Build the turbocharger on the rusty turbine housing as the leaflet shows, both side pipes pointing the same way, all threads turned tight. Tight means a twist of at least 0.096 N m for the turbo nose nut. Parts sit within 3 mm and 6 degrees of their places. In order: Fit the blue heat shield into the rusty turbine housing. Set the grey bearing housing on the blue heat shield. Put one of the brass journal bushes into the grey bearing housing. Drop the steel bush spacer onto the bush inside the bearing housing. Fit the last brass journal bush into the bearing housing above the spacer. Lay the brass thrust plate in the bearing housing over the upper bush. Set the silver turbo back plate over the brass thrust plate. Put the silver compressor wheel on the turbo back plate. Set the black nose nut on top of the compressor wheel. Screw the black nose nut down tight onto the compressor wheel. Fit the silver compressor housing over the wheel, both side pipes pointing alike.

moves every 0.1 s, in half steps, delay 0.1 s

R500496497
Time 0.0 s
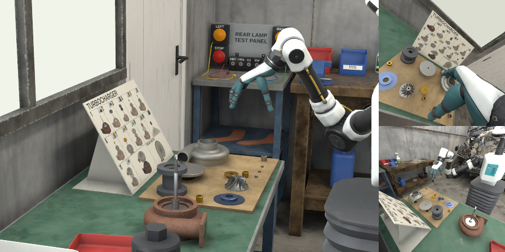C515 R548602710500600500406500534096t515488623i521606624m504606625r487607622l472604602e619617703

R500492497
R500480497e504484499
R499466496e502472496
R502452496501500502500e501460492
R501448494e494458492
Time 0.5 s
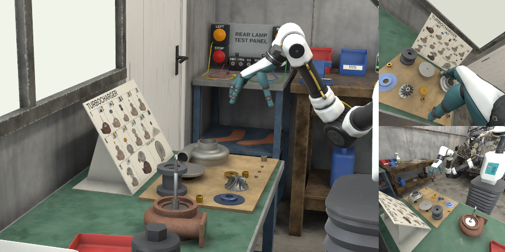C515 R548597710500600500406500534096t515488623i521606624m504606625r487607622l472604602e618614702

R500442497e489454491
R499444498e491454491
R500454497e500458493
R500460497e505462494
R500456497e504460495
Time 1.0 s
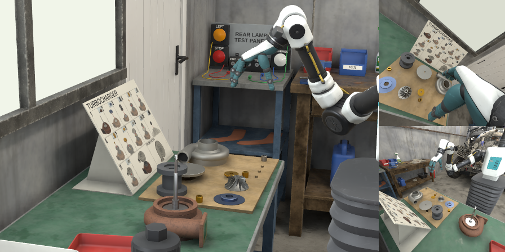C515 R548584710500600500406500534096t515488623i521606624m504606625r487607622l472604602e615604699

R499456496e505458497
R499454496e505456497
R500456497e508456497
R500456497e509456499
R500456497e507456500
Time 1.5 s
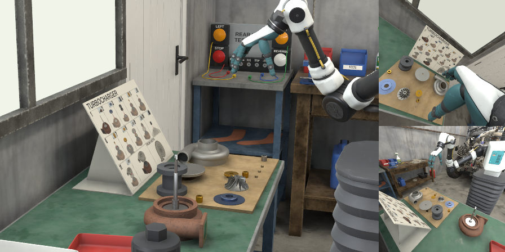C515 R548574710500600500406500534096t515488623i521606624m504606625r487607622l472604602e614593697

R499458496e507458500
R499458496e507458500
R500460497e511458502
R499468498e517462503
R500480497e517476503
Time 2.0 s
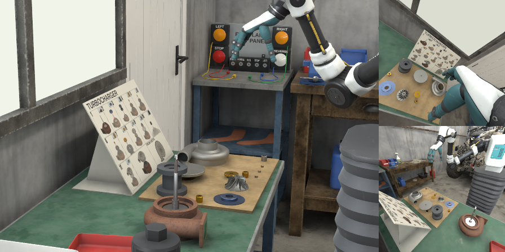C515 R548564710500600500406500534096t515488623i521606624m504606625r487607622l472604602e614583696

R500492497
hold
hold
hold
hold
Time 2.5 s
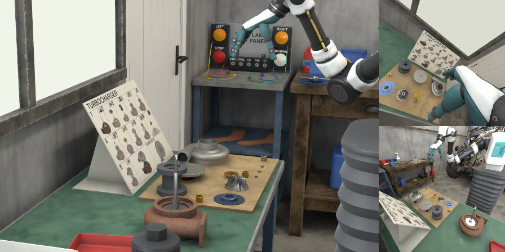C515 R548563710500600500406500534096t515488623i521606624m504606625r487607622l472604602e616580696

B500500501
B497499507
B491498518
B484496532
R507492496 B478494545
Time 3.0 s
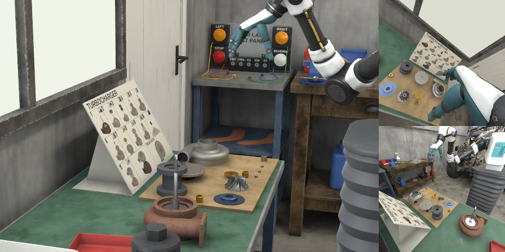C515 R546563707500600500405500531096t515488623i521606624m504606625r487607622l472604602e615580695

B473492557
B469491566
B466489573
B464488577
B464488579
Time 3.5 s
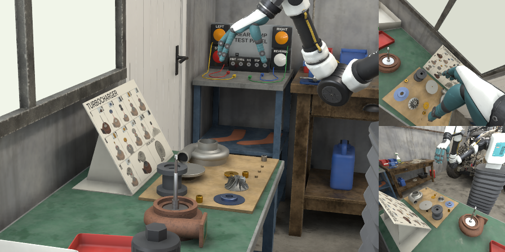C515 R538562685500600500400500508096t515488623i521606624m504606625r487607622l472604602e607580690

B464489578
B465489575
B468490569
B472491561
B477493550
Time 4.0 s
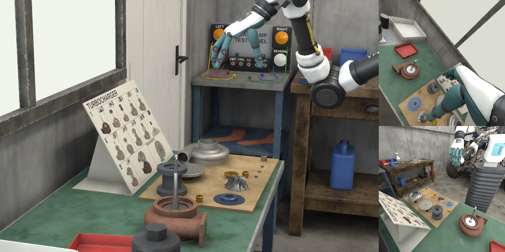C515 R534562658500600500402500482096t515488623i521606624m504606625r487607622l472604602e599580681

B482495538
B488497525
B495499511
hold
hold
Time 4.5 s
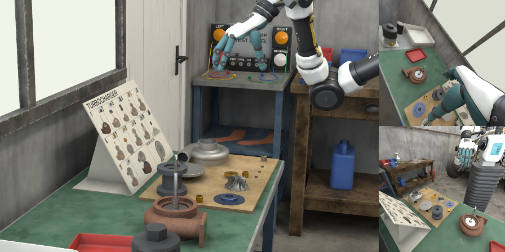C515 R535562648499600500404499472096t515488623i521606624m504606625r487607622l472604602e596580676

hold
hold
hold
hold
hold
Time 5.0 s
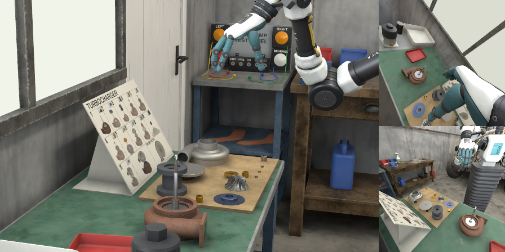C515 R534562648500600500404500472096t515488623i521606624m504606625r487607622l472604602e596580676

hold
E499500
E483501
E454501
E421502
E398503
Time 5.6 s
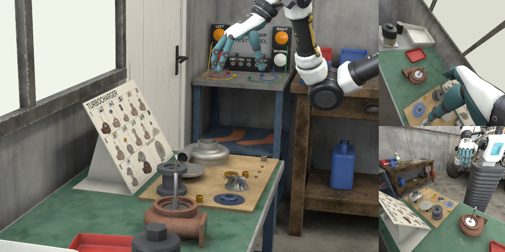C515 R534562648500600500404500472096t515488623i521606624m504606625r487607622l472604602e596580676

E394504
E413503
E445502
hold
hold
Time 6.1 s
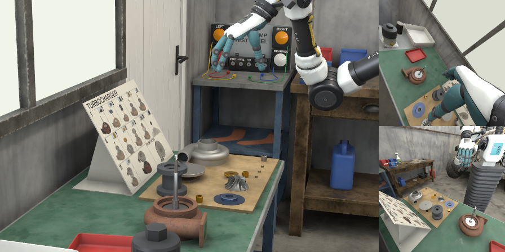C515 R534562648500600500404500472096t515488623i521606624m504606625r487607622l472604602e596580676

hold
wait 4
Ri499500500m500490500r500497501
Ri497500500m500466493r500476499l501488505
Ri495500500m501445471r501442481l504457504
Ri495500500m502451457r502440455l507437480
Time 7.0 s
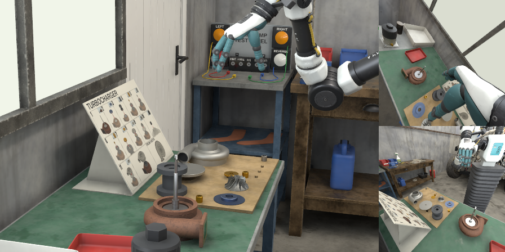C515 R534562648500600500404500472096t515488623i520606624m504593625r487599623l472602604e596580676

Rm502473461r503462450l506450456
Rm501492480l503478458
Rm501497492r501499489l500498476
Rm500500495r500500498l500501494
Rr500501496l500501496
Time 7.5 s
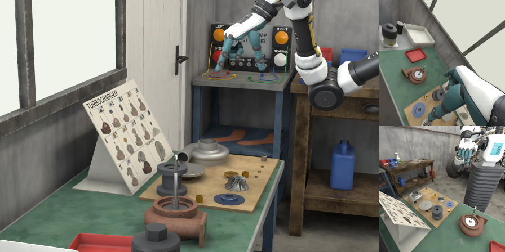C515 R534562648500600500404500472072t515488623i515605624m506543578r490539571l479538564e596580676

R501504502498506501500
R500514507496514500500r500500498
R499528514493524500500r500500499
R500538519491532501500r500500499
R499544522489538502500
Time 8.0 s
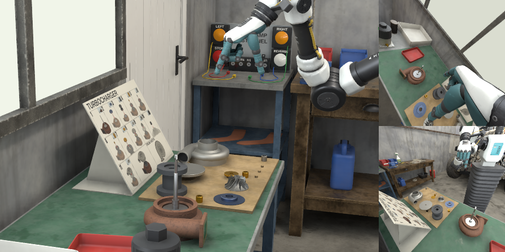C515 R534566650500600497402499481072t515488623i515605624m506544575r490540567l478539560e600581679

R496544521489538505500
R496544521489538505500
R497546523490538503500
R497544523490538503500
R496546521489540505500
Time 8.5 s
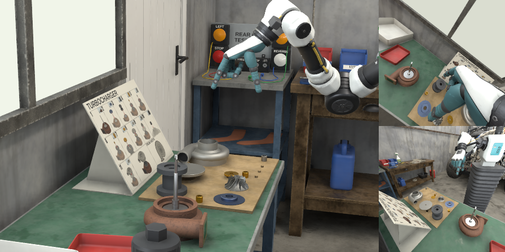C515 R532578656494599488401496514072t515488623i515605624m506544575r490540566l478539560e611586687

R496546521489540505500
R496548521489540505500
R497546523490538503500
R497546523491538505500
R498546520490538506500
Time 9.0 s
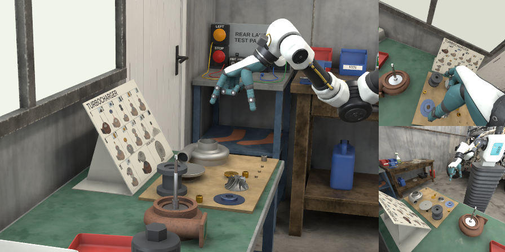C515 R531590662486597482412496548072t515488623i515605624m506544575r490540566l478539560e619592687

R498548520490540506500
R497546523490540506500
R496546521492538507500
R498546520492538507500
R498546520492538507500
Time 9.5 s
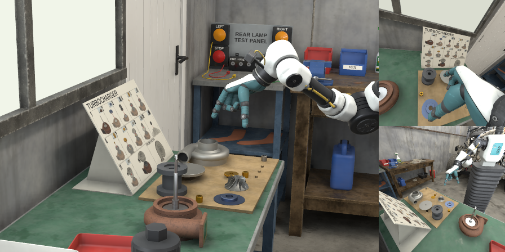C515 R529603668473594480434497575072t515488623i515605624m506544575r490540566l478539560e625599682

R498542520492536507500
R499536517494532506500
R498530513496526505500
R500520507496518505500
R500512504498512504500
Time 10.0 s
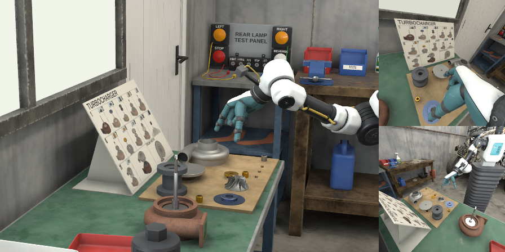C515 R528614673463591484459500591072t515488623i515605624m506544575r490540566l478539560e628605675

hold
hold
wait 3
R501496497
R501494495
hold
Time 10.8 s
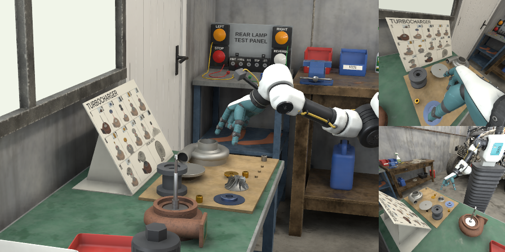C515 R528615674461591484463500593072t515488623i515605624m506544575r490540566l478539560e629605674

hold
hold
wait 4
R505526492t500508502i500486502
R509556488t500512501i500483498
R512586481t500511501i500485496
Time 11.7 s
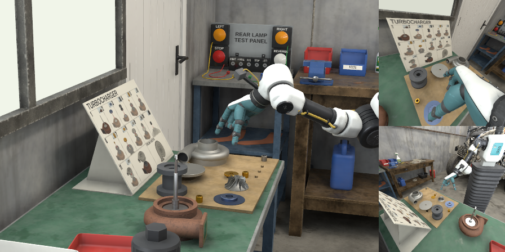C515 R528617674461591484463500593069t515489623i515602625m506544575r490540566l478539560e629606673

R511596479t500510498i500487485
R511594479t500509493i500495492
R510582482t500512486i500496492
R508558486t500511494i500498501m500500499
R506542491t500512500i501489495m500500497r500500498l501500498
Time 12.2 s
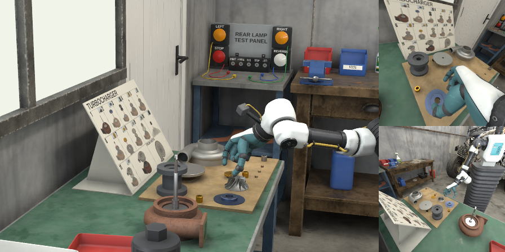C515 R531640669461591484463500593039t516509618i515582613m506544575r490540566l478539560e638612663

R504520495t500500499i500500498m500499500r499500500l501500500
Rt500499497i500501500m500500501r499500500
Rt500505495i500498501m500500499r500500498l500500499
Rt500499497i500501500m500500501r501500500l500500501
Rt500502500i501496497m500500499r500500499l500500499
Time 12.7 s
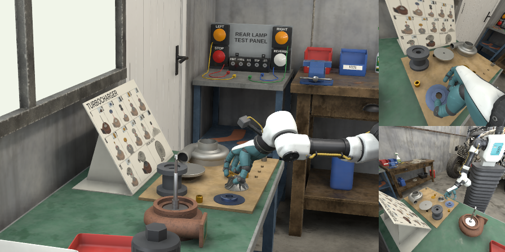C515 R532646668461591485463500593030t515516613i515577612m506544574r490540565l479539559e640613661

Rt500495498i500505499m500500501r500500501l500500501
Rt500497498r500500501
Rt500497497
R501498497
hold
hold
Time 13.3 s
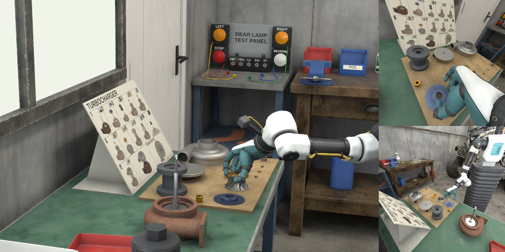C515 R532646668461591484463500593033t515514609i516580610m506544574r490540566l478539560e640613661

hold
R500516500
R500536500
R500546500
R500542500
R500534500
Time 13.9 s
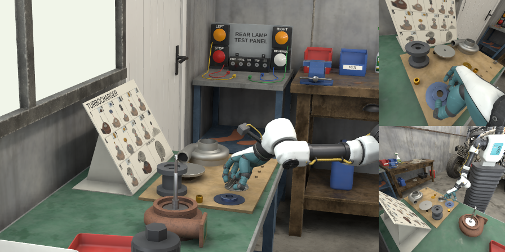C515 R532652668461591484463500593033t515514609i516580610m506544574r490540566l478539560e640614660

R502530499
R501526497
R501522497
R502512499
hold
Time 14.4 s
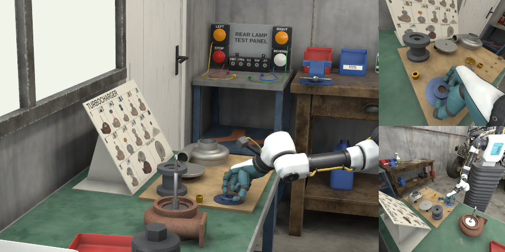C515 R531660668461591484463500593033t515514609i516580610m506544574r490540566l478539560e640614658

hold
Rt501505498i501494498
Rt501512497i501488497
Ri501489498
Rt500503500i499502500
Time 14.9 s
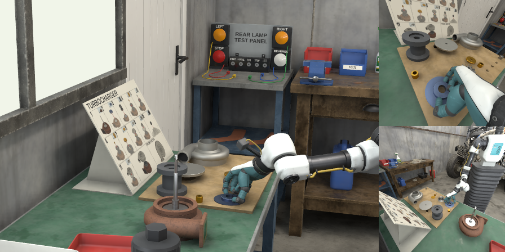C515 R532661669461591484463500593026t516518607i516575609m506544574r490540566l478539560e640614658

Ri500499499m500500498r500500498l500500499
Rt500506499i501495498m500500497r500500497l501500497
Rt500507498i501491497m500500497
Rt501509497i502489496m500500497r500500497l501501497
R499496498t501510497i502489496m500500497r500500497l501500498
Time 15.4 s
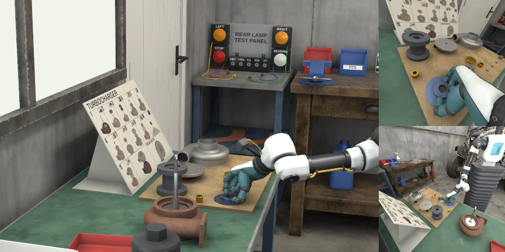C515 R532661668461591484463500593025t516519607i516576608m506544571r490540563l479539557e641614658

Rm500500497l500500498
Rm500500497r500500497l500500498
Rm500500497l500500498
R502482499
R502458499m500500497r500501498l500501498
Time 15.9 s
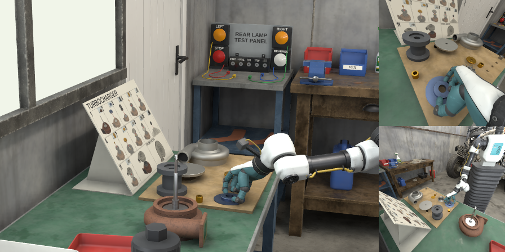C515 R531661668461591484463500593025t516520607i516575608m506544566r490540559l479540554e640614658

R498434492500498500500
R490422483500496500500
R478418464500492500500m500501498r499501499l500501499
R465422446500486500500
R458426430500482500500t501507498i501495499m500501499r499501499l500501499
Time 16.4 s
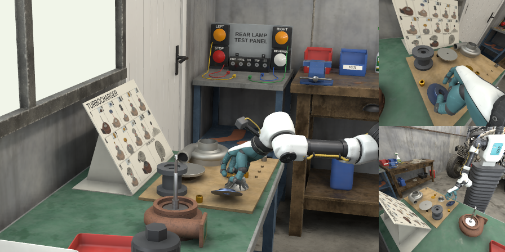C515 R529644664461591483460500592014t516527605i518567605m506544563r490541557l478541552e638614658

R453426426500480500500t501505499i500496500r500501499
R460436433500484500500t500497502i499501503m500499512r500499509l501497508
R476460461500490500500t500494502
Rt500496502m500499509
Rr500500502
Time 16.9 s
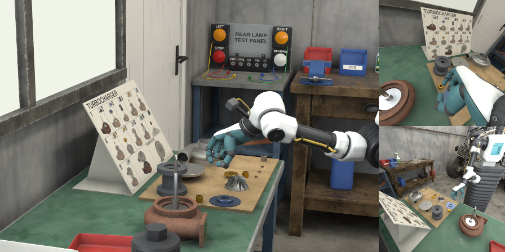C515 R519630650464591478448500586012t517527606i517565607m506543573r490540564l479539558e627612647

R504498502t499494500i499507500m500500501r500500501
R513512513500504500500t498487503i498514503
R521528527500508500500i498513503
R529544543500512500500t499492502
R532548553501514502500
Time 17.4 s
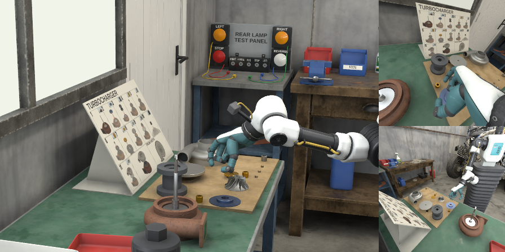C515 R522635654464591479451500587031t516515609i515579610m506543574r490540566l479539559e629613649

R531548551501514502500
R528540542500512500500
R520530530500508500500
R515520521500506500500
R509508511
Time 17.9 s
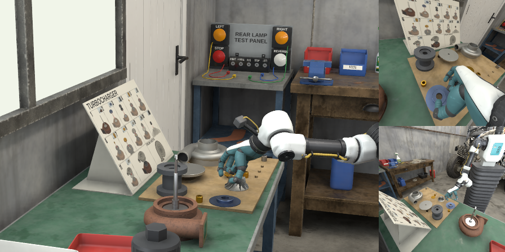C515 R528645665461591483460500592033t516514609i515580611m506543574r490540566l479539559e637613658

R505502504
hold
hold
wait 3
R499522494
R497546490
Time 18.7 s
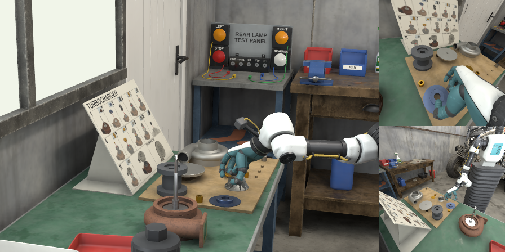C515 R529646666461591483461500592033t516514609i515580611m506543574r490540566l479539559e638613659

R497554490
R499546494
R501538497
R502532499
R501518497
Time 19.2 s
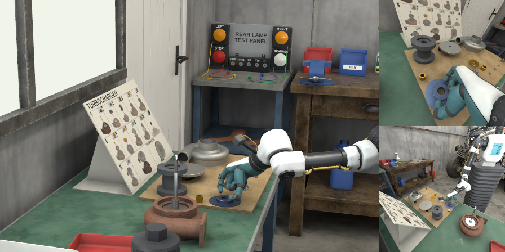C515 R528658665461591483461500592033t516514609i515580611m506543574r490540566l479539559e638614655

hold
hold
Rt501505498i501494498
Rt502512498i502488498
hold
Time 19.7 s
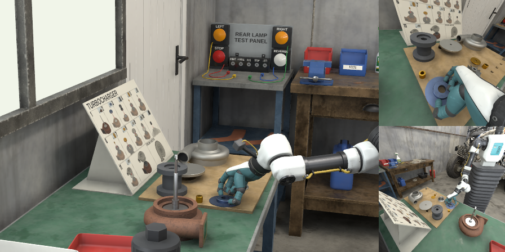C515 R528661665461591483461500592029t516516608i516577609m506543574r490540566l479539559e638614655

R502498499t500503500i500502500
Rt499502499i500499499m500500498r500500498l500501499
Rt499506499i500494498m500500497r500500497l501500497
Rt500507498i501491497m500500497
Rt501510497i502489496m500500497r500500497l501500497
Ri502489496m500500497r500500497l501500497
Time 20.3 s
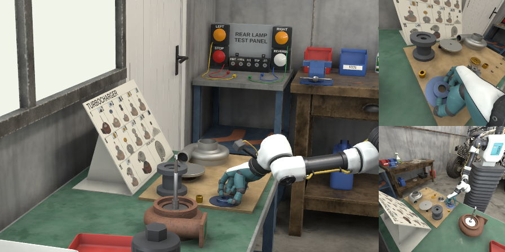C515 R528661665461591483461500592026t516519608i516576608m506543572r490540563l479539557e638614655

Rm500500497
Rt501510497m500500497r500500497l500500498
Rm500500497l500501498
R499482498
R499460498m500500497r500501498l500501498
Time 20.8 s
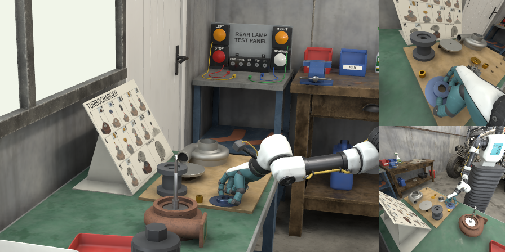C515 R528661665461591483461500592026t516519607i516575608m506544567r490540559l479539553e638614655

R497436495
R493424485500498500500
R484420470500492500500m500501498r500501499l500501499
R473422451500488500500
R463424438500484500500
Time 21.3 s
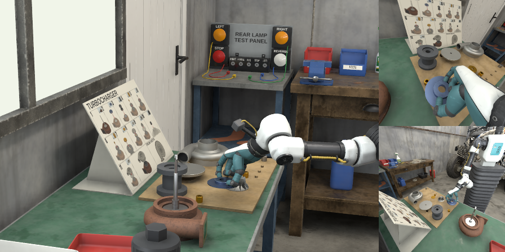C515 R526645661462591482458500591026t516519607i516575608m506544563r490541557l479541551e636614655

R459422432500482500500r499501499l500501500
R459424432502482499500
R459424432500482500500
R459426432500482500500
R462428434500482500500
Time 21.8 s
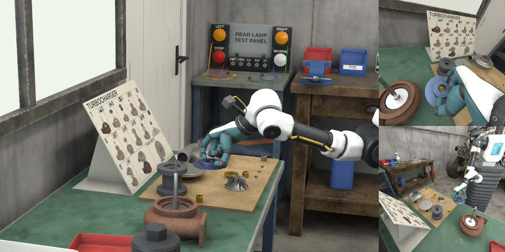C515 R515626644465591477445500583026t516519607i516575608m506545563r490542556l478542551e623611643

R465434439501484502500
R471440448499486503500
R477452458498488501500
R484462470500490500500
R490476480500494500500
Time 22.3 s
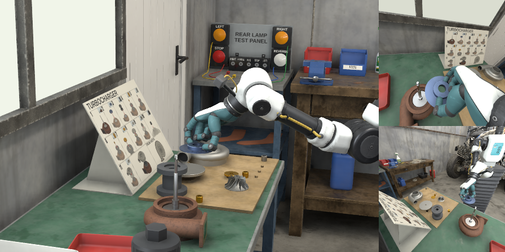C515 R507612631468591472434500576026t516519607i516575608m506545563r490542556l478542551e612605632

hold
R502494496
hold
hold
hold
R502496499
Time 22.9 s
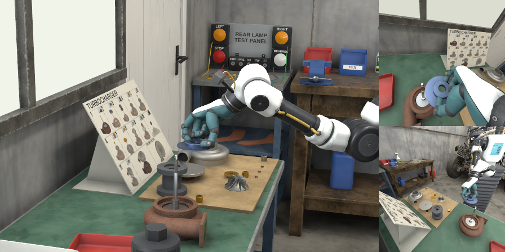C515 R506611629468591472433500574026t516519607i516575608m506545563r490542556l478542551e610604630

hold
R503496501
hold
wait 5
R485498483
R469500468
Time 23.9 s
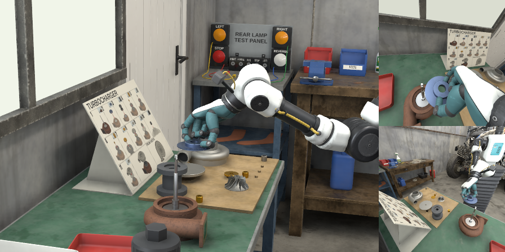C515 R506611629468591472433500574026t516519607i516575608m506545563r490542556l478542551e610604630

R458500458
R459502459
R467500469
R477500477
R488506488
